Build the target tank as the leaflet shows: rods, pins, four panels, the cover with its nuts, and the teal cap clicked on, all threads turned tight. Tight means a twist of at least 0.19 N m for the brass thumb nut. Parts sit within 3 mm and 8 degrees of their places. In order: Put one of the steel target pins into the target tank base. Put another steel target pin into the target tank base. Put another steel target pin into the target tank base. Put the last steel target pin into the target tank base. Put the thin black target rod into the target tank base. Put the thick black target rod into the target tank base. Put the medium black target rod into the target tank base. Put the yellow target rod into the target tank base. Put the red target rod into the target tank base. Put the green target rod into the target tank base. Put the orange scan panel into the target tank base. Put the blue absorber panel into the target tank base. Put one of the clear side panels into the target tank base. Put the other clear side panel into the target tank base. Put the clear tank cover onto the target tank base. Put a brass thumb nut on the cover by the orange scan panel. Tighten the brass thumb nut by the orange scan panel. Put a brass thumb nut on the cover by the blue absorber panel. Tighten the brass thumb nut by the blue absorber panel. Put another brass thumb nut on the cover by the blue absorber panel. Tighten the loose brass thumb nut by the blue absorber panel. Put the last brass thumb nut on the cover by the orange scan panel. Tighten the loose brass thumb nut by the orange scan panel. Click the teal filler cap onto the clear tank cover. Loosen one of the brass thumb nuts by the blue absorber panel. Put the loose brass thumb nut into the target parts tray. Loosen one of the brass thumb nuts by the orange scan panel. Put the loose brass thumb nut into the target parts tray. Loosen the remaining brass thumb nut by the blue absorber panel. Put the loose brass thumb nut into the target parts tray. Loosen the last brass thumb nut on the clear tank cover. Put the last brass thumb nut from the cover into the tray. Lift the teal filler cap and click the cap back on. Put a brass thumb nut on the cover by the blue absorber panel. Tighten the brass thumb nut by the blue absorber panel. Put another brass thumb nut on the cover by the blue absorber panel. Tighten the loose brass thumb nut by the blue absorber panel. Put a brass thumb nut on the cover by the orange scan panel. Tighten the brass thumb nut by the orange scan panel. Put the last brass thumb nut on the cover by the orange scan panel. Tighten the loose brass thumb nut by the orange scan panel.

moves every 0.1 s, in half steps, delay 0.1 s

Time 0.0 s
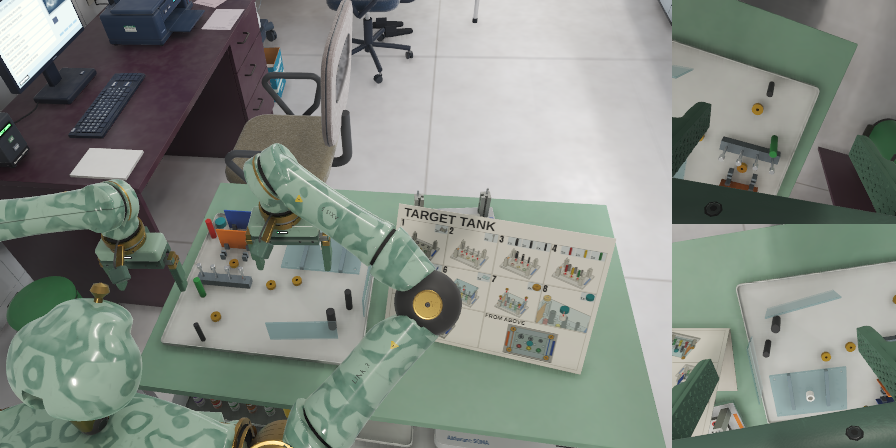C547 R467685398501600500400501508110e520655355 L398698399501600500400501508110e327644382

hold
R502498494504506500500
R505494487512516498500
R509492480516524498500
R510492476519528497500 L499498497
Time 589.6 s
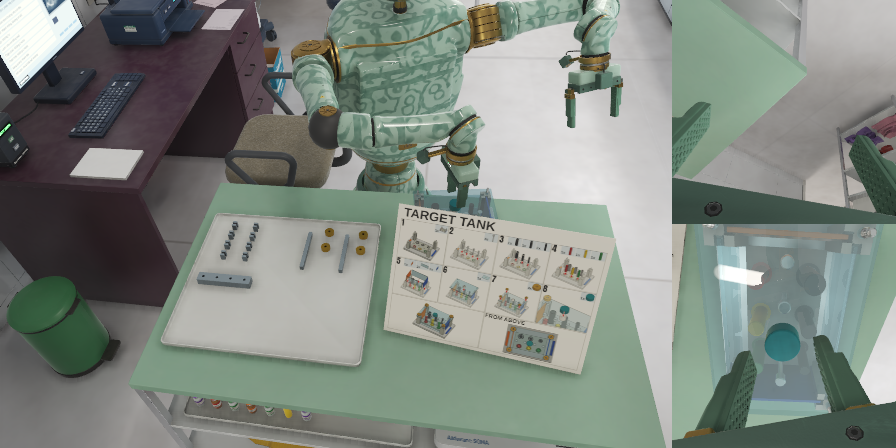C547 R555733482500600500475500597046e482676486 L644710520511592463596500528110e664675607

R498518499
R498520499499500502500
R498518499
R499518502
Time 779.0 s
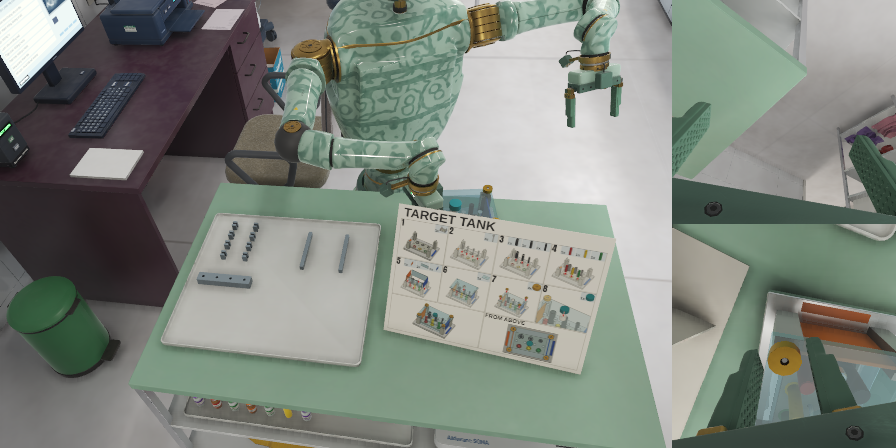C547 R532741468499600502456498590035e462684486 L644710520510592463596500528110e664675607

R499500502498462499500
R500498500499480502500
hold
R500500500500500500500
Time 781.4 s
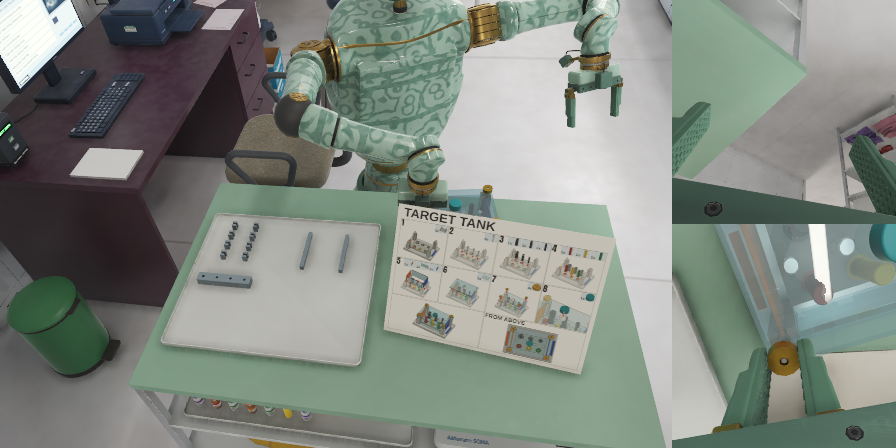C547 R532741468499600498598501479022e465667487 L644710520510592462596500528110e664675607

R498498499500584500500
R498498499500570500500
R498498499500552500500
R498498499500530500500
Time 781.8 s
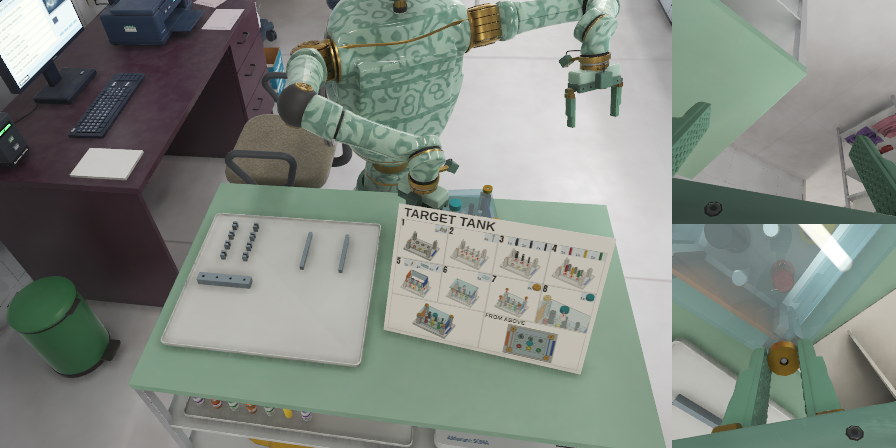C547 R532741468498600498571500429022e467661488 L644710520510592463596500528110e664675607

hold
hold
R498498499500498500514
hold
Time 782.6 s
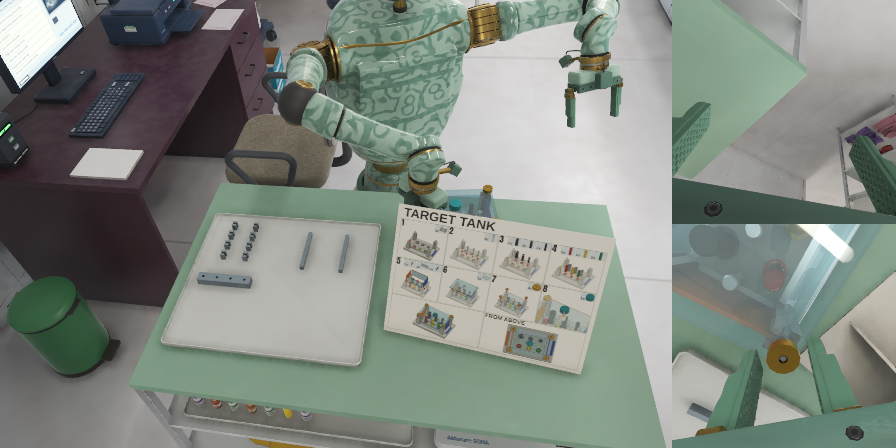C547 R532741468498600498565500424036e468660488 L644710520510592463596500528110e664675607

R500500500500416500500
R498498499500396500500
R500500500500394500500
R499500502500394500500
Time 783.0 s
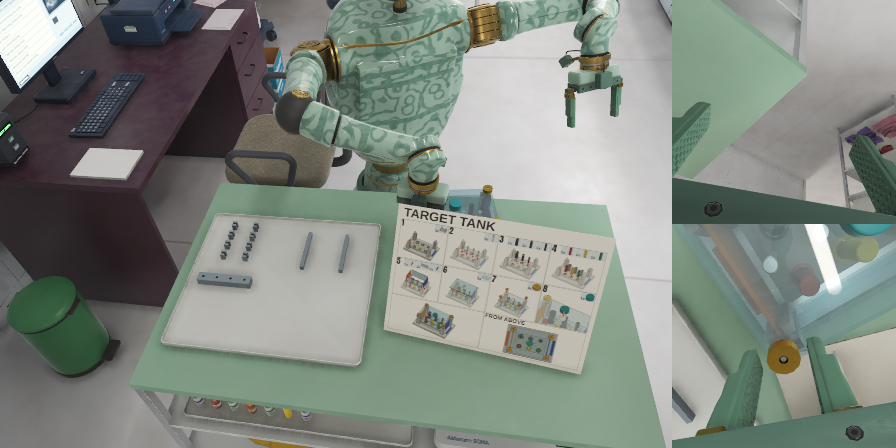C547 R532741468499600499597501475036e465665487 L643710520510592463596500528110e664675607

R499500502500392500500
R499500502500394500500
R500500500498394499500
R500498500498396499500
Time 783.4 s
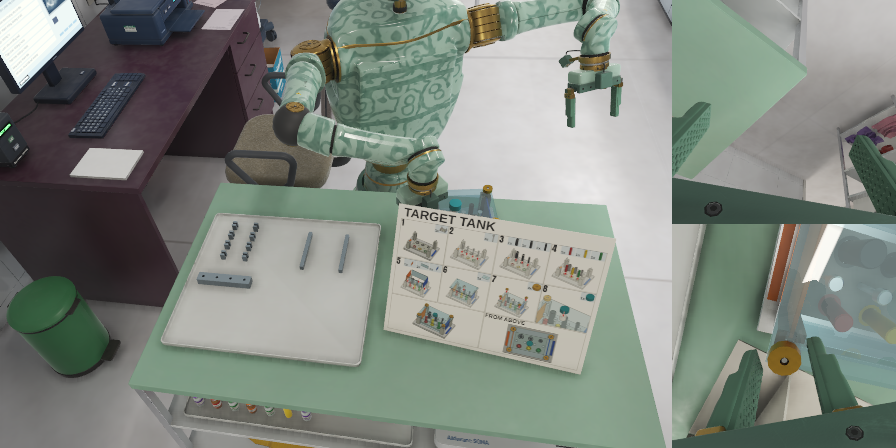C547 R532741468500600499585501552036e463672486 L644710520510592463596500528110e664675607

R501498503500394500500
R499500502500394500500
R499500502500396500500
R500500500500398500500
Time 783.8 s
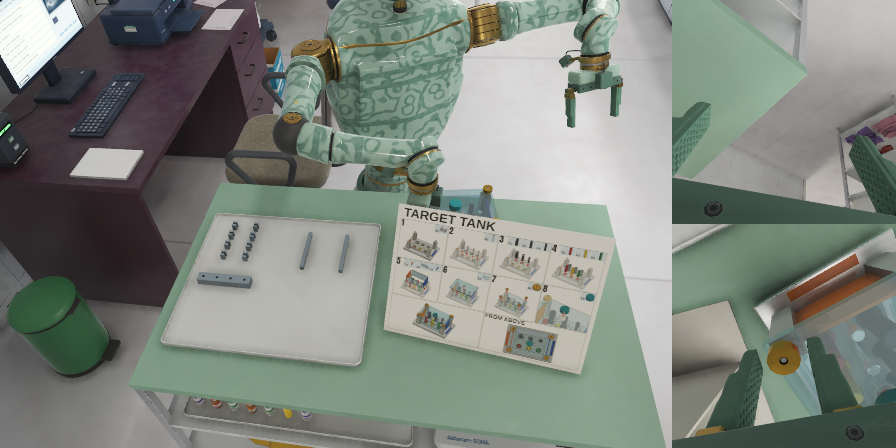C547 R532741468500600501522499597036e462679486 L644710520510592463596500528110e664675607

R500500500498402499500
R499500502498414499500
R499500502499428502500
R500498500499446502500
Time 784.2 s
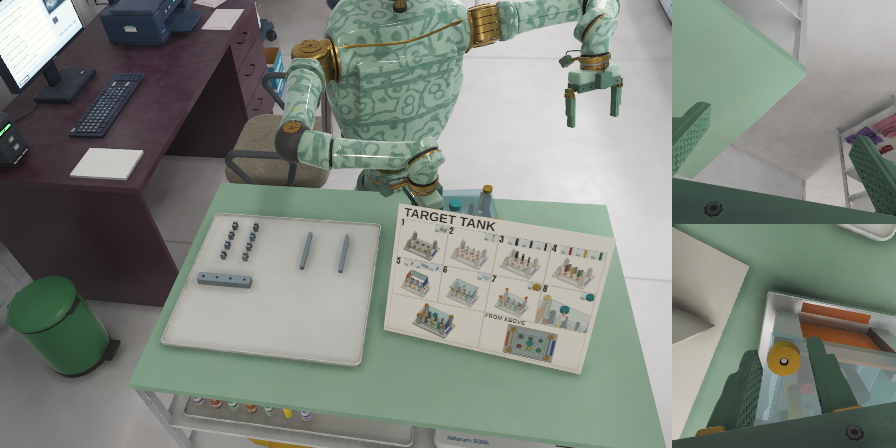C547 R532741468499600502455498589036e462684486 L644710520510592463596500528110e664675607

R500500500500464500500
R499498502500480500500
hold
hold
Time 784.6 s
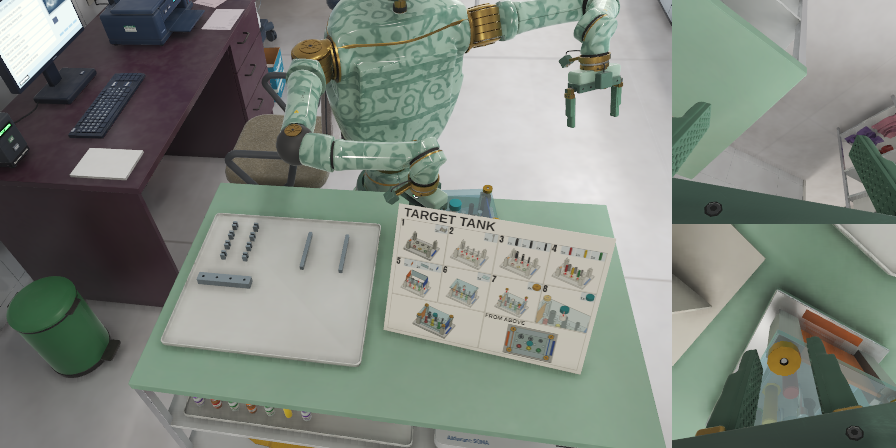C547 R532741468499600502435498576036e463686486 L643710520510592463596500528110e664675607

R500500500500502500464
hold
hold
hold
R499500502500506500500
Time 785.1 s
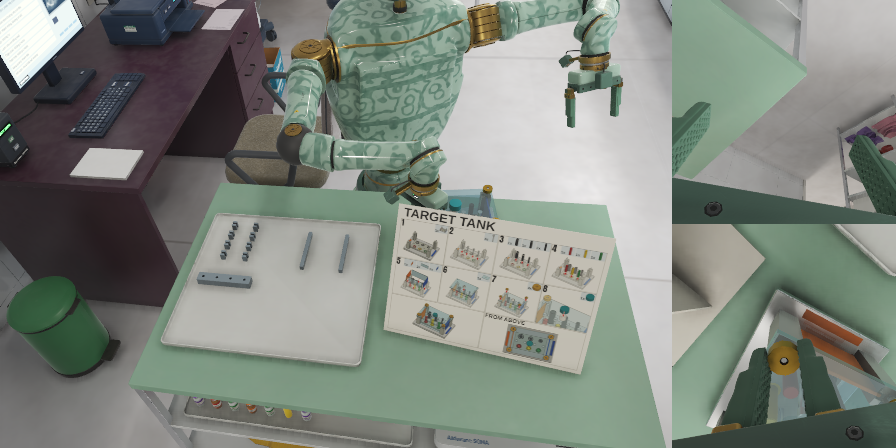C547 R532741468498600502436498576022e463686486 L644710520510592463596500528110e664675607

R500500500498542499500
R498500499500580500500
R498500499500598500500
R498500499500602500500
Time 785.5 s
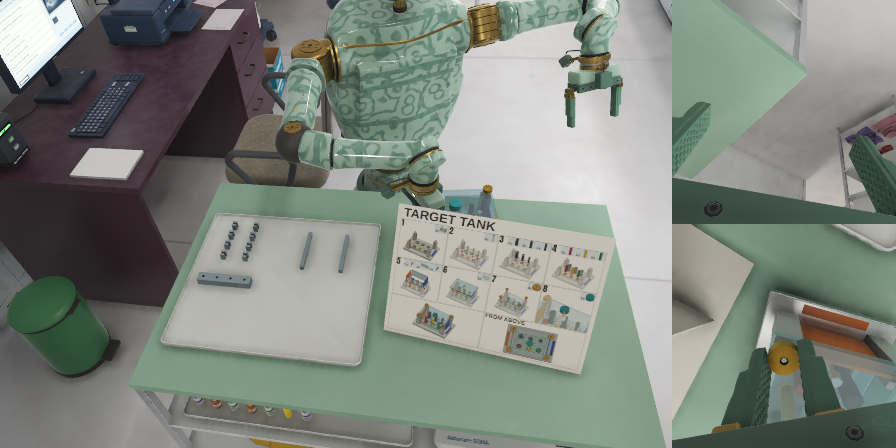C547 R532741468499600501462498592022e462684486 L643710520510592462596500528110e664675607

R498500499500602500500
R498500499500602500500
R498500499500604500500
R498500499500602500500
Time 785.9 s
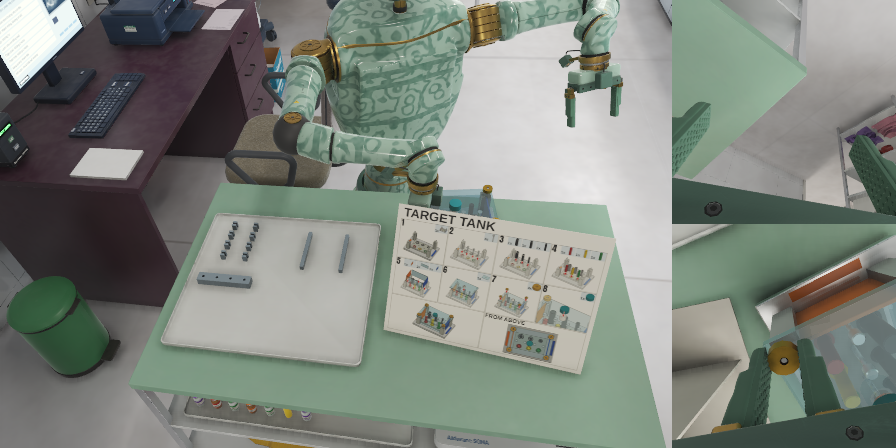C547 R532741468500600500536500593022e462678486 L644710520510592462596500528110e664675607

R498500499500600500500
R498500499500602500500
R498500499500602500500
R498500499500600500500
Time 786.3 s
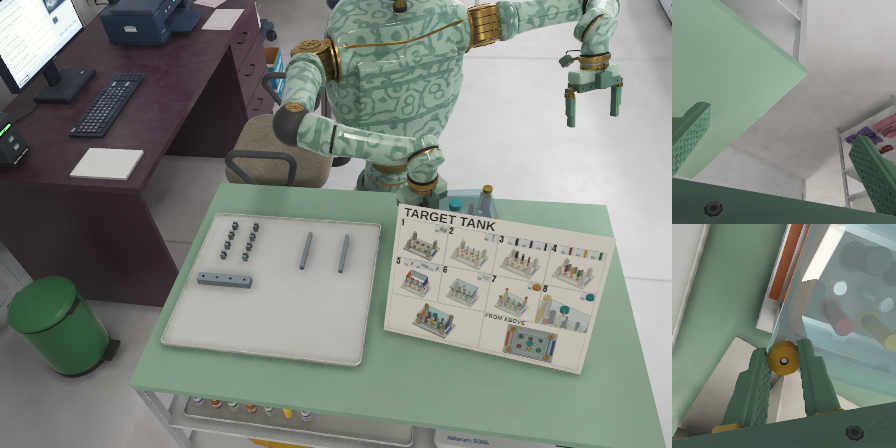C547 R532741468500600499591501542022e463672486 L644710520510592462596500528110e664675607

R498500499500594500500
R498500499500584500500
R498500499500570500500
R498500499500554500500
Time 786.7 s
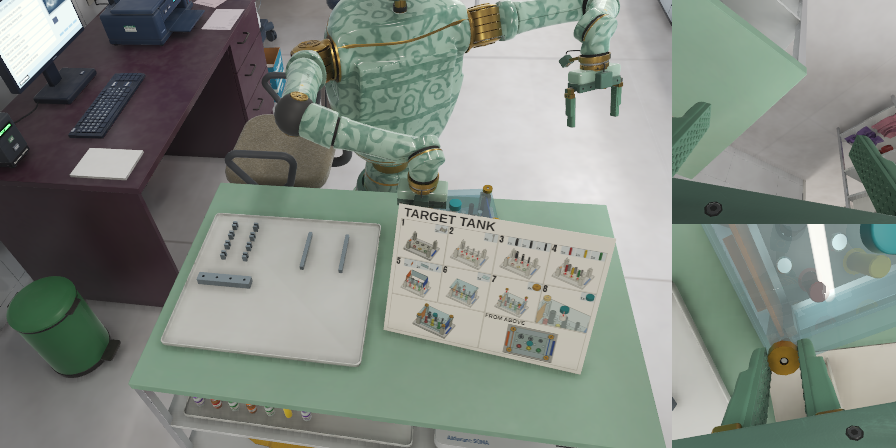C547 R532741468499600498597501474022e465666487 L644710520510592462596500528110e664675607

R498500499500532500500
hold
hold
R498500499500538500500
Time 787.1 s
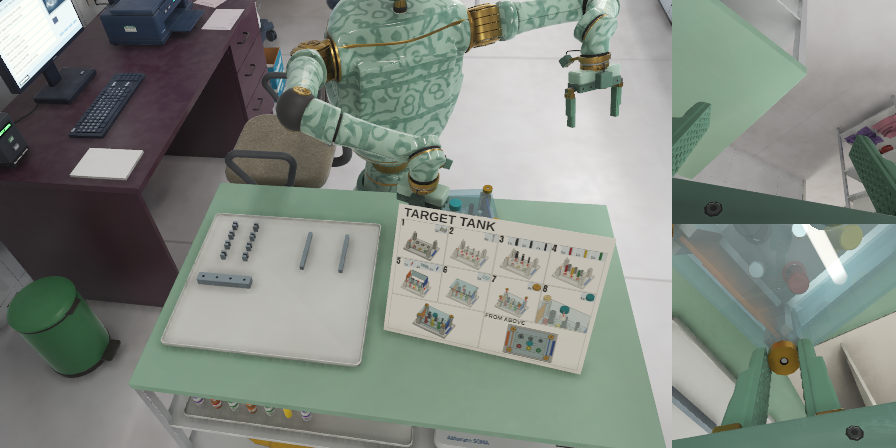C547 R532741468498600498587500450022e466664487 L644710520510592462596500528110e664675607

R498500499500568500500
R498500499500550500500
R500500500500520500500
hold
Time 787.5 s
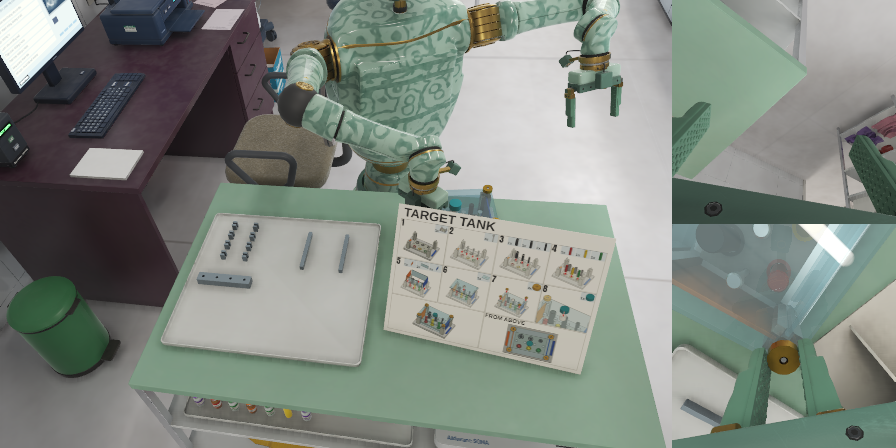C547 R532741468498600498567500426023e467661488 L644710520510592462596500528110e664675607

hold
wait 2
R500500500500502500513
hold
hold
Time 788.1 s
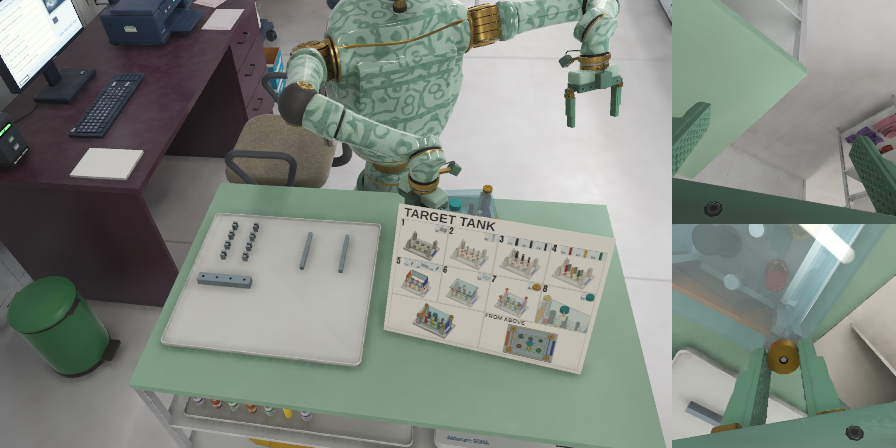C547 R532741468498600498566500425030e468661488 L643710520510592463596500528110e664675607

hold
R499492502
R499478502
R499458502500500500534
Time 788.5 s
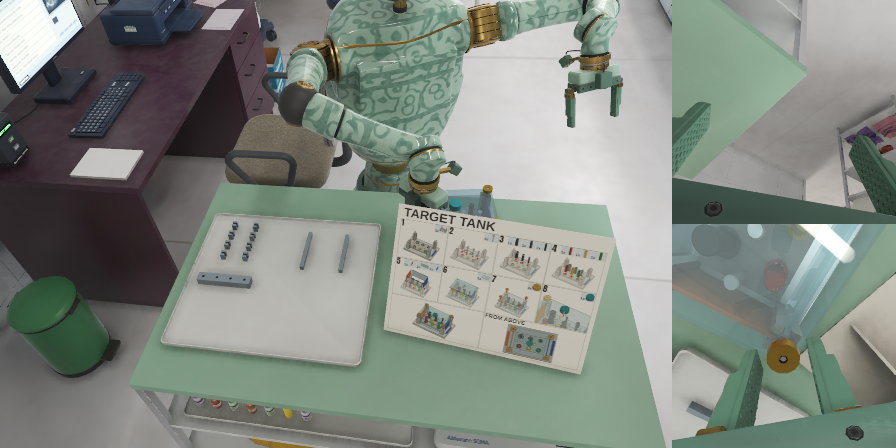C547 R532740468498600498566500424036e468660488 L644710520510592463596500528110e664675607

R498438504
R499428513
R499424523
R498430536
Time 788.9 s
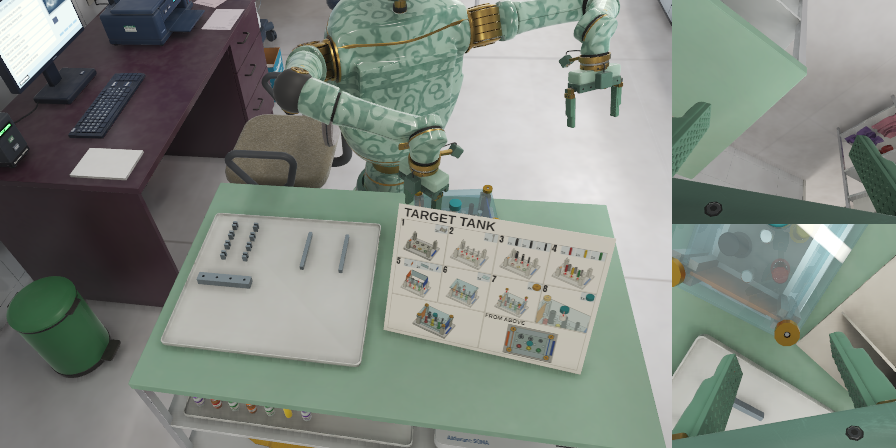C547 R532727469498600498565500424070e466654490 L644710520510592463596500528110e664675607

R497438547
R497454549
R497470538
R497484523
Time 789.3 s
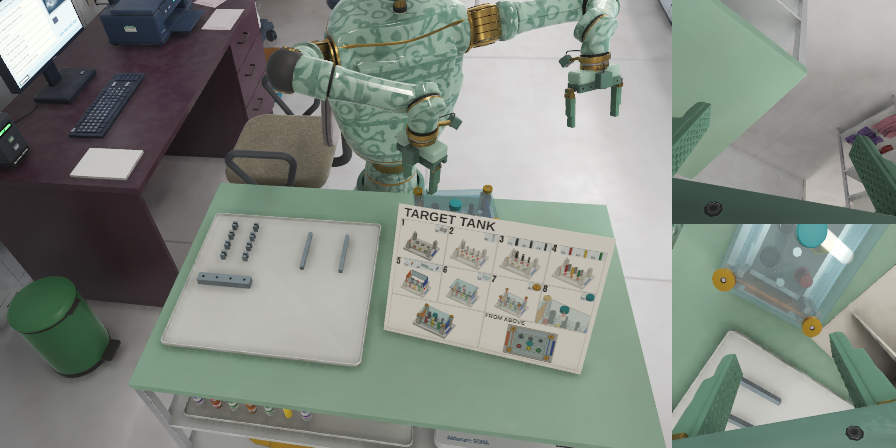C547 R531715478498600498565500424070e463644495 L644710520510592462596500528110e664675607

hold
hold
hold
hold
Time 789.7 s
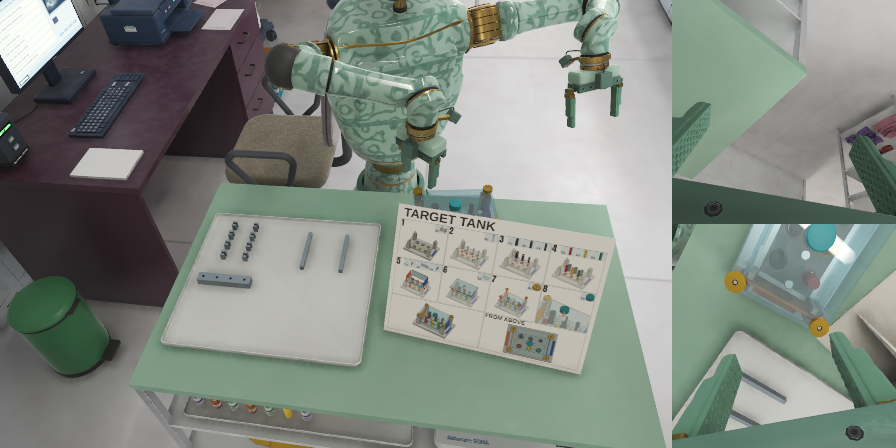C547 R531714480498600498565500424070e463642496 L644710520510592463596500528110e664675607

hold
hold
hold
hold
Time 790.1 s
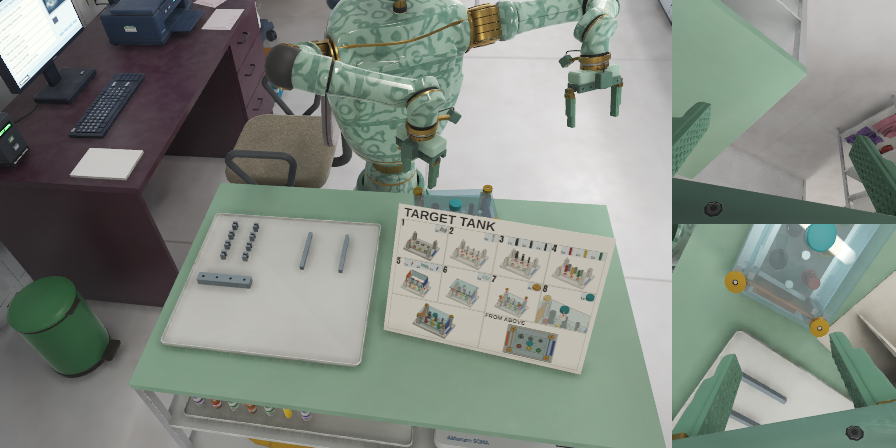C547 R531714480498600498565500424070e463642496 L644710520510592463596500528110e664675607

hold
hold
hold
hold
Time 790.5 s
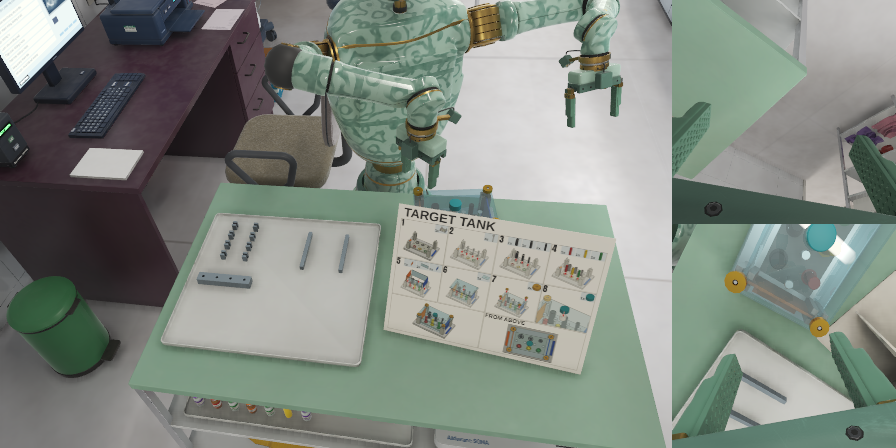C547 R531714480498600498565500424070e463642496 L644710520510592463596500528110e664675607

done
